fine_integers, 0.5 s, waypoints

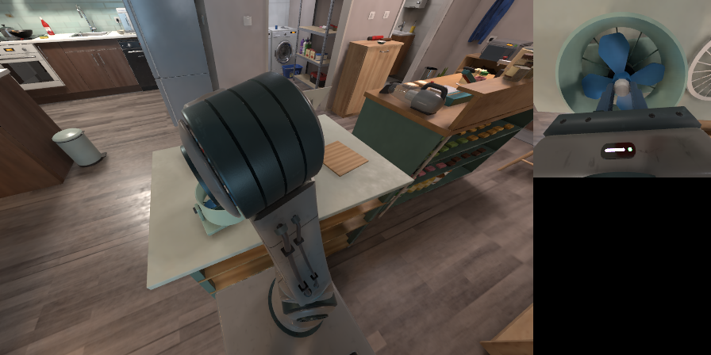R 432 100 117, 1 -1 -100, 18 -98 1, 28. Base. Head -22 46. Camera -2 120 599, 64 -26 -72, -38 -93 0
43247,10010,11682,31195,2773,133,2833,0,0,0,-3885,8047

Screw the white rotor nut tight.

43261,10033,11803,31200,2633,142,6814,2,1,-1,-3876,8049
